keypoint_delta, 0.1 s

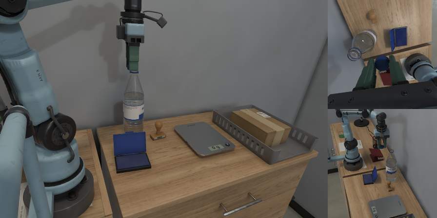R -89 147 640, 0 100 -1, 34 -1 -94, 31. Camera 450, 3 42 91, 100 -8 0

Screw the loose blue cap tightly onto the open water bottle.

R498495534508500473492501533
